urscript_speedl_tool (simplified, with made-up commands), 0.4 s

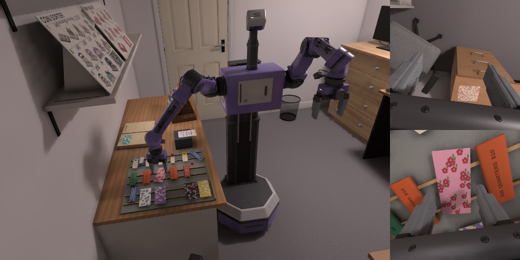R -254 833 1016, 0 100 0, 100 0 -10, 63. L 489 474 865, 0 100 0, 99 0 11, 94. Base. Camera 884, -4 51 86, 100 8 0

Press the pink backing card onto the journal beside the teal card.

right: speedl(in_tool([0.000, -0.001, 0.044, 0.00, 0.00, 0.00]), a=5)
right: rq_move(85)
left: speedl(in_tool([0.000, 0.000, 0.000, 0.00, 0.00, 0.00]), a=5)
left: rq_move(0)
set_base([0.000, 0.000, 0.000])
